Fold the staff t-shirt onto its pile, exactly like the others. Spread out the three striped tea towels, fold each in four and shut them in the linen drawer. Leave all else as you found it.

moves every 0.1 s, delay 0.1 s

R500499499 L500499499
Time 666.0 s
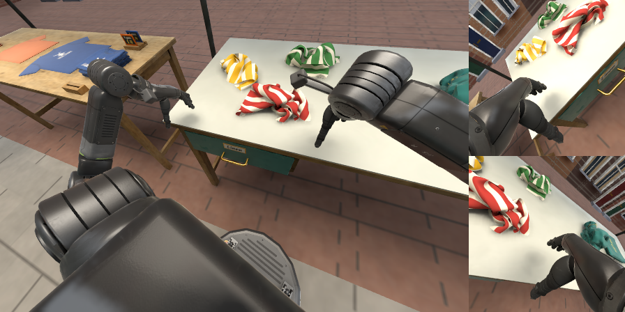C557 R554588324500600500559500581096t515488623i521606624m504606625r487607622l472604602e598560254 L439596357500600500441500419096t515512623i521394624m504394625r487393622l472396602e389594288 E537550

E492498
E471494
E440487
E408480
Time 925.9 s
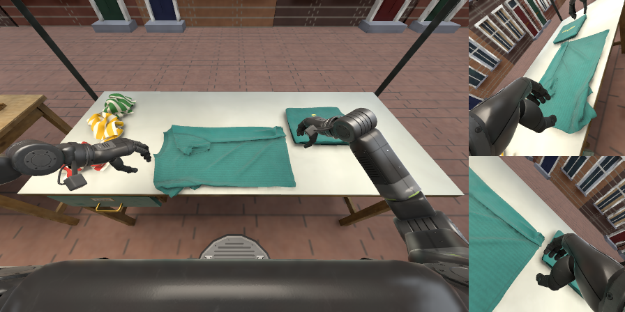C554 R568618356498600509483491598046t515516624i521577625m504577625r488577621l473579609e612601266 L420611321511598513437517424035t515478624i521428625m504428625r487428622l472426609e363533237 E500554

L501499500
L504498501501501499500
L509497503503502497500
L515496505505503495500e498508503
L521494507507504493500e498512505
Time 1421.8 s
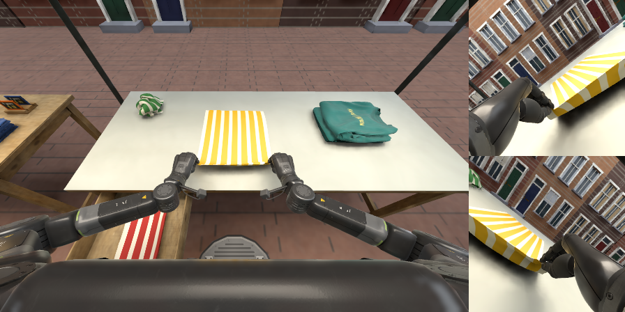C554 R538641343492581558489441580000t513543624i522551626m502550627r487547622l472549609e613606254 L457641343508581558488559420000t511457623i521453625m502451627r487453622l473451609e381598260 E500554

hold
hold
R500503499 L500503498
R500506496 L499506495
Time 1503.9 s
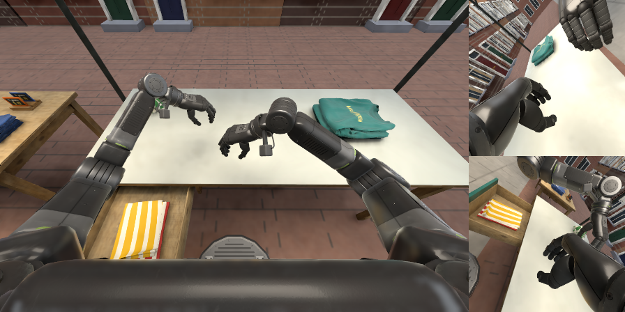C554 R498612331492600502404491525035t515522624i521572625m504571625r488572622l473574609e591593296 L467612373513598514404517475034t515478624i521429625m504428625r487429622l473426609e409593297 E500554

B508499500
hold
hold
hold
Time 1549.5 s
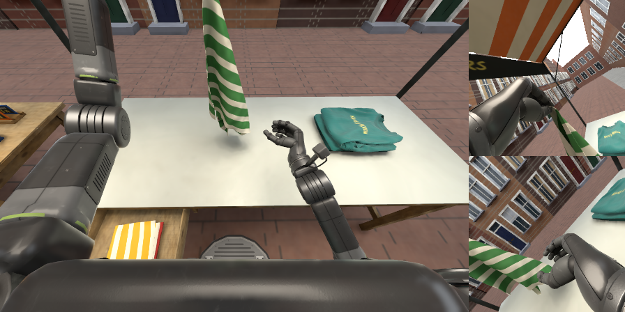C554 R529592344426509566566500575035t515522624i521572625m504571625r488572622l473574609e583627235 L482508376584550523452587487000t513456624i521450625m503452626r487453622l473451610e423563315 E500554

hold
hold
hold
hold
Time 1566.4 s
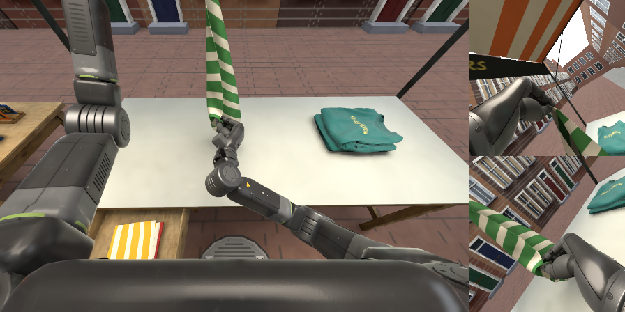C554 R487587349445509583584500555000t512541624i522549625m502550625r488547622l472549609e555623275 L482507376584549523452587487000t513454623i523451625m504451626r487453622l473451610e423563315 E500554

hold
hold
Rm502490495
hold
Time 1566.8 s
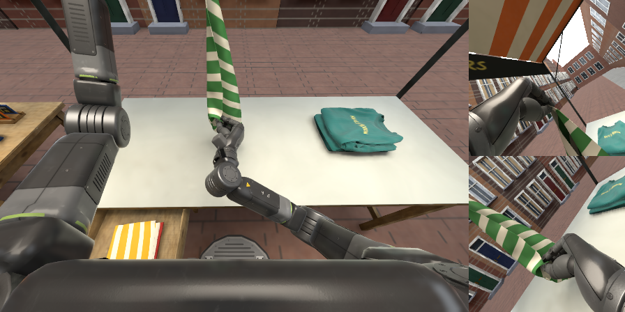C554 R487587349445509583584500555000t512542624i522549625m502550626r488547622l472549609e555623275 L482508376584549523452587487000t513454623i523451625m504451626r487453622l473451610e424563315 E500554

hold
hold
hold
hold
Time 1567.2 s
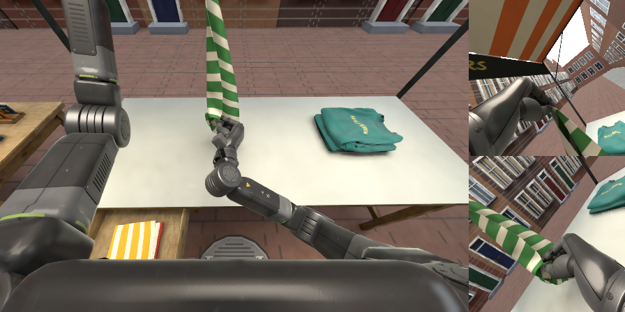C554 R487587349445509583584500555000t512542624i522548625m501550625r488547622l472549609e555623275 L482508376584549523452587487000t513454623i523451625m504451626r487453622l473451610e424563315 E500554

hold
hold
hold
hold
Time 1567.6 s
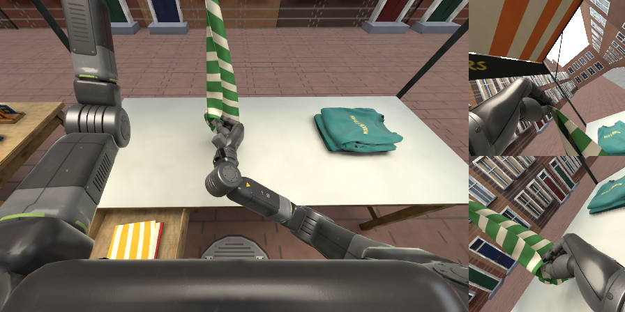C554 R487587349445509583584500555000t512542624i522548625m501550625r488547622l472549609e555623275 L482508376584549523452587487000t513454623i523451625m504451626r487453622l473451610e424563315 E500554

hold
hold
hold
hold
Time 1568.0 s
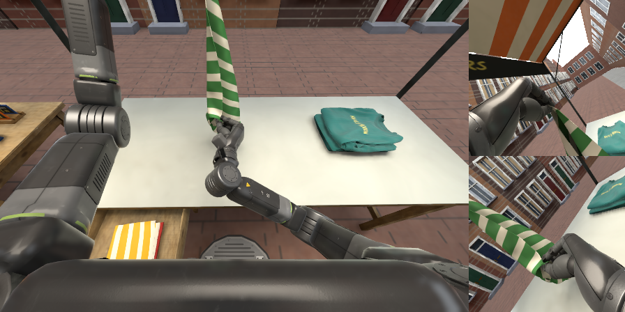C554 R487587349445509583584500555000t512542624i522548625m501550625r488547622l472549609e555623275 L482508376584549523452587487000t513454623i523451625m504451626r487453622l473451610e423563315 E500554

hold
hold
hold
hold
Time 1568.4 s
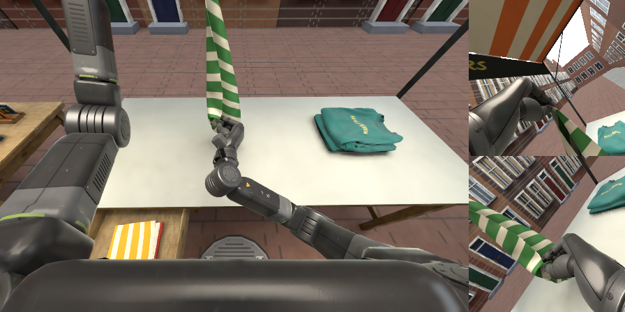C554 R487587349445509583584500555000t512542624i522548625m501550625r488547622l472549609e555623275 L482508376584549523452587487000t513454623i523451625m504451626r487453622l473451610e423563315 E500554

hold
hold
hold
R502498499500500499500 L501499499
R507495502500500496500 L497498501500497500500
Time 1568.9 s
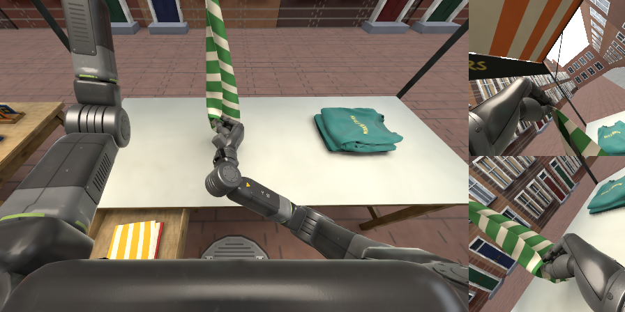C554 R487587349445509583584500555000t512542624i522548625m501550625r488547622l472549609e555623275 L482508376584549523452587487000t513454623i523451625m504451626r487453622l473451610e424563315 E500554

R513492506501499493500 L493497503499494501500
R519489510501498489500e522491514 L489496505499491501500
R524486513501498486500e527487517 L486496507499490501500
R525484514501497485500e528485517 L486498507499489501500
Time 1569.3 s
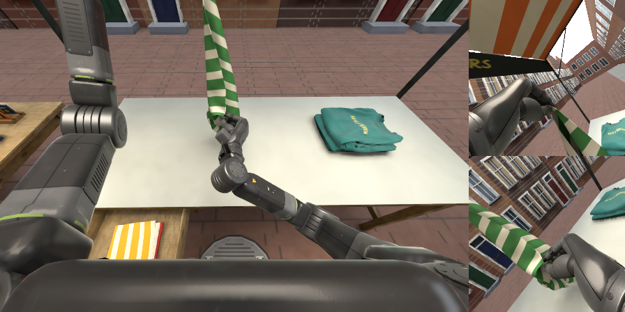C554 R492584353445515583582489556000t512542624i522548625m501550625r488547622l472549609e563620280 L478507378581551530453586481000t513454623i523451625m504451626r487453622l473451610e420563314 E500554

R524483514501497485500e528484516 L486499507499488502500
R524482515501497485500e527482516 L486499506499488502500
R523481514501498486500e526481516 L487499506499489501500
R522481514500498486500 L488500506499489501500
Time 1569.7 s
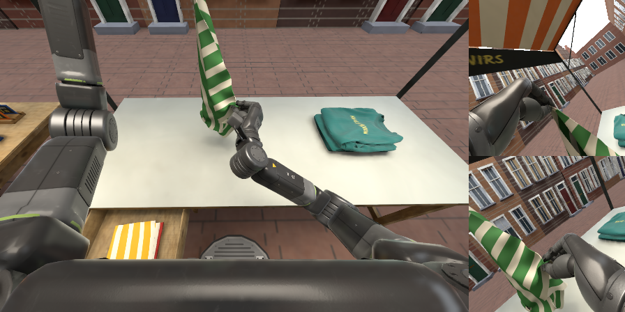C554 R502578359446525581575471559000t512542624i522548625m501550625r488547622l472549609e574613286 L471507382574553542455585472000t513454623i523451625m504451626r487453622l473451610e415564312 E500554

R522480515500497485500 L488501506499488501500
R521478516501497485500 L488502505499488501500
R521478515501497485500 L489503505499488501500
R520478515501497485500 L490503506498489502500
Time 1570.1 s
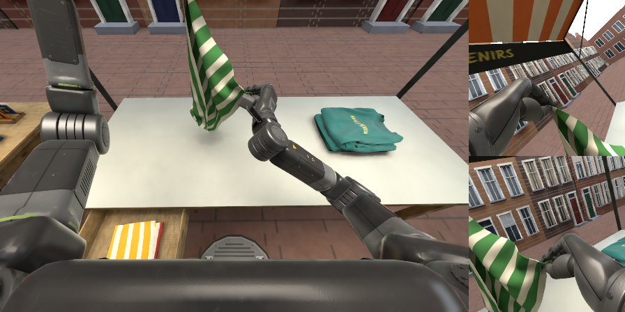C554 R510571365449535579567458561000t512542624i522548625m501551626r488547622l472549609e582606291 L466508385566554551459584464000t513454623i523451625m504451626r487453622l473451610e411565310 E500554

R519478516501498485500e523471511 L491503506498489502500
R518477516501498486500e521470511 L492504505499489501500
R518476516501497486500 L492505505499488501500
R517476516501497485500 L492505505499488501500
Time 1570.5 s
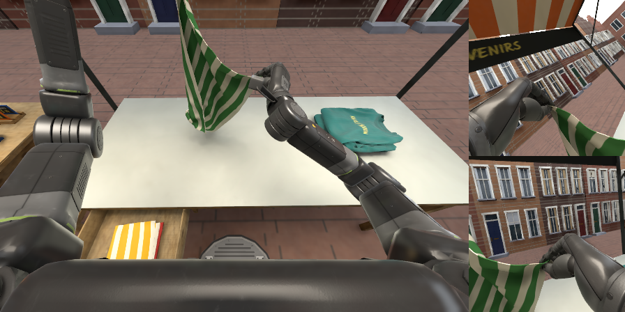C554 R517563372455544578554444563000t512542624i522548625m501551626r488547622l472549609e591594295 L461510389556557560464582456000t513454623i523451625m504451626r487453622l473451610e408566309 E500554

R516475516501497485500 L493505504499488502500
R515476516500498485500 L493506504499489502500
R515475516501498485500 L494507505499489501500
R514474516501497485500 L495508505499488501500
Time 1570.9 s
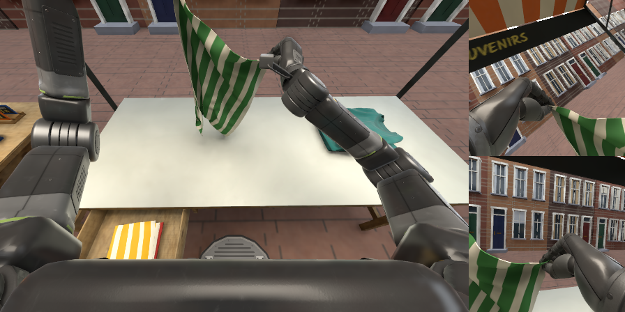C554 R524553379463552576538433564000t512543624i522548625m501551626r488547622l472549609e597583299 L457513391544559568470581449000t514454623i523451625m504451626r487453622l473451610e406567307 E500554

R514473517501497486500e510469505 L495508505498488501500
R513473517501497486500 L496508504498489502500
R512473517501497485500t507530485 L497509504499489502500
R510473517501497485500 L498509504499488501500
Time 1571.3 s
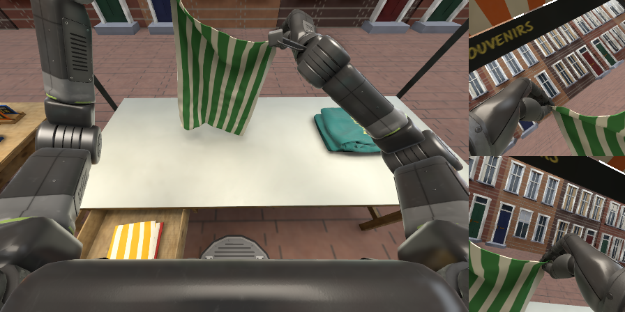C554 R530543387471558576520426565000t512543624i522548625m501551626r488547622l472549609e601570301 L455517394531561572478579443000t514454623i523451625m504451626r487453622l473451610e407569307 E500554

R509472517501498486500 L499509504499488501500
R509471517501498486500 L500510504499488502500
R507472516501497486500 L501511504499489502500
R505476513501498488500 L501508503499491501500
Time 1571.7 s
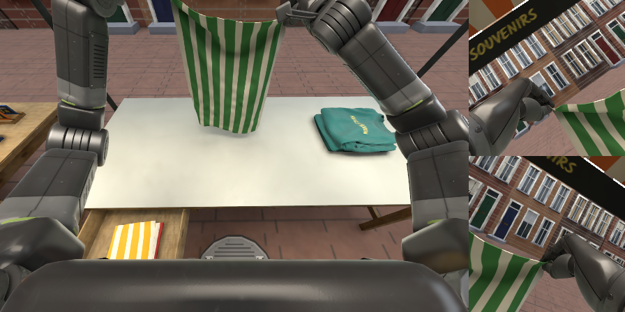C554 R535531396483563575500423564000t511543624i522548625m501551626r488547622l472549609e600556304 L453522397516563576488577438000t514454623i523451625m504451626r487453622l473451610e410572308 E500554

R503483509501498491500m504489495 L501505502499494501500
R502490504 L500502500499496500500
hold
Rm500488494 L500499498
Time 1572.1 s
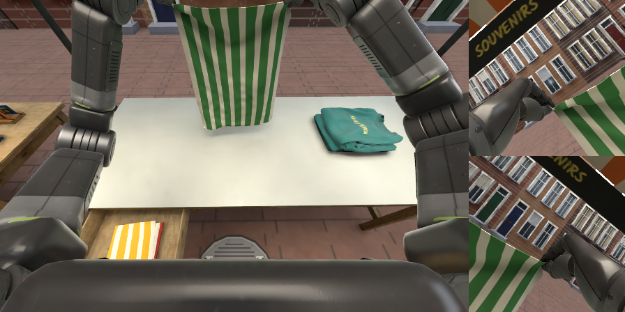C554 R537525400488564575490423564000t513543624i522548625m505552626r488547622l472549609e599552305 L454525398509564576492577436000t514454623i523451625m504451626r487453622l473451610e412572309 E500554

hold
hold
hold
hold
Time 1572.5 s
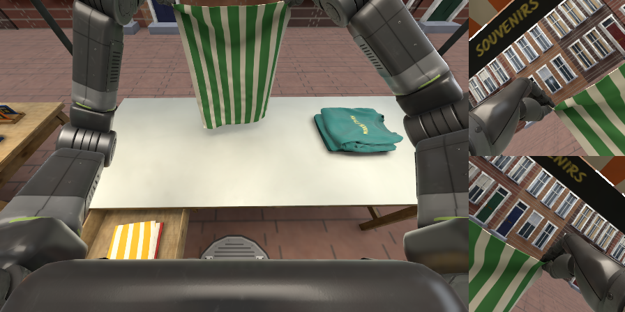C554 R537525400487564576490423563000t512543624i522548625m503552626r488547622l472549609e599552305 L454525398509564576492576436000t514454623i523451625m504451626r487453622l473451610e412572309 E500554

L499499499
hold
hold
hold
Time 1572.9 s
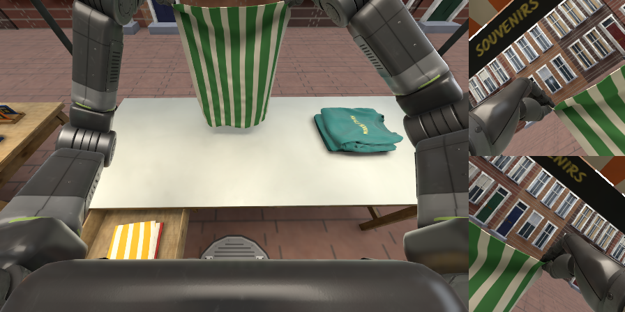C554 R537525400487564576490423563000t512543624i522548625m503552626r488547622l472549609e599552305 L453525398509564576492576436000t514454623i523451625m504451626r487453622l473451610e412572309 E500554

L500499498
hold
hold
hold
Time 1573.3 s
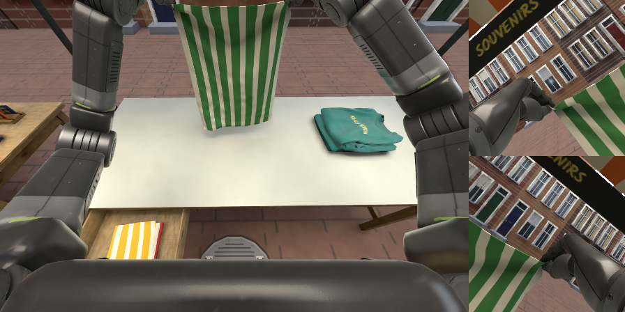C554 R537525400487564576490423563000t512543624i522548625m503552626r488547622l472549609e599552305 L453525398509564576492576436000t514454623i523451625m504451626r487453622l473451610e412573309 E500554

hold
hold
hold
hold
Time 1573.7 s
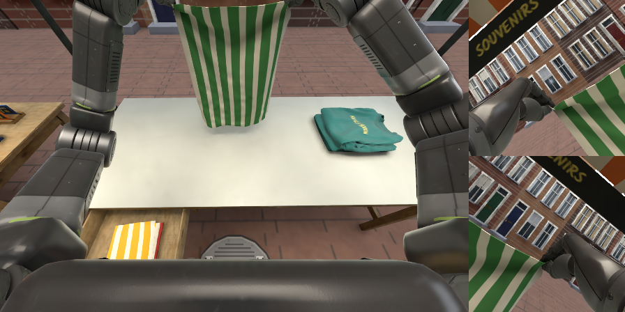C554 R537525400487564576490423563000t512543624i522548625m503552626r488547622l472549609e599552305 L453525398509564576492576436000t514454623i523451625m504451626r487453622l473451610e412573309 E500554

hold
hold
hold
hold
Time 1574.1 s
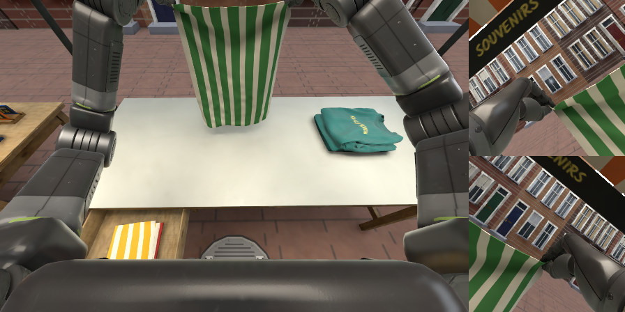C554 R537525400487564576490423563000t512543624i522548625m503552626r488547622l472549609e599552305 L453525398509564576492576436000t514454623i523451625m504451626r487453622l473451610e412573309 E500554

hold
hold
hold
hold
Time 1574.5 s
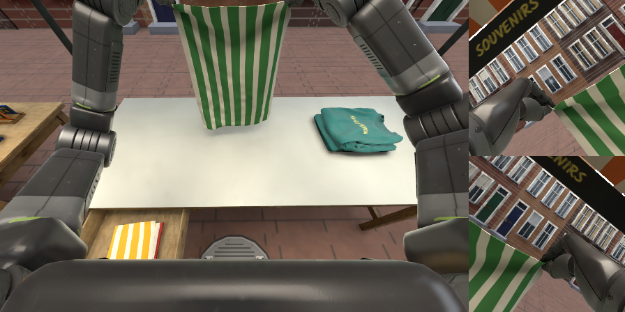C554 R537525400487564576490423563000t512543624i522548625m503552626r488547622l472549609e599552305 L453525398509564576492576436000t514454623i523451625m504451626r487453622l473451610e412573309 E500554

hold
hold
hold
hold
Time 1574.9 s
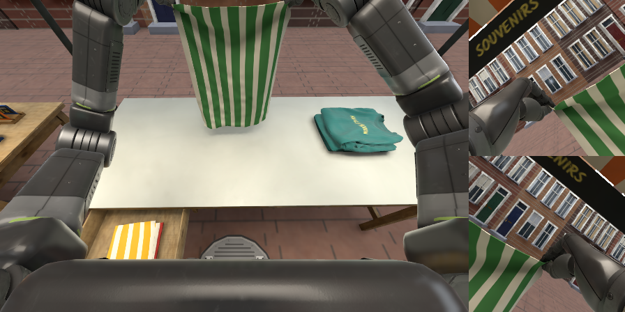C554 R537525400487564576490423563000t512543624i522548625m503552626r488547622l472549609e599552305 L453525398509564576492576436000t514454623i523451625m504451626r487453622l473451610e412573309 E500554

hold
hold
hold
hold
